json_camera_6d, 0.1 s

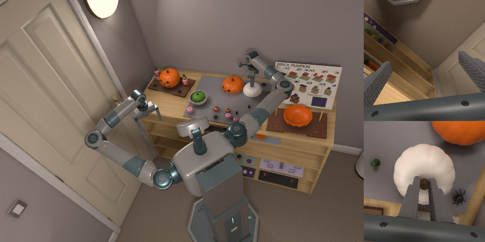R 532 -278 1992, 20 61 76, 31 -78 54, 17. L -201 21 1722, 20 62 76, -86 49 -17, 128. Base. Camera 1581, -20 -61 -76
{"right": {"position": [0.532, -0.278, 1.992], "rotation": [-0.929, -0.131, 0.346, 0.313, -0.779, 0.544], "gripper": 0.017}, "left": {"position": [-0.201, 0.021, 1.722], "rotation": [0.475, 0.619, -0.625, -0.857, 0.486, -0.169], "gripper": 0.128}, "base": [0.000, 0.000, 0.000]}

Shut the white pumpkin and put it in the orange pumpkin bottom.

{"right": {"position": [0.472, -0.291, 1.979], "rotation": [-0.929, -0.130, 0.346, 0.312, -0.779, 0.545], "gripper": 0.000}, "left": {"position": [-0.201, 0.021, 1.722], "rotation": [0.475, 0.620, -0.624, -0.857, 0.488, -0.168], "gripper": 0.128}, "base": [0.000, 0.000, 0.000]}
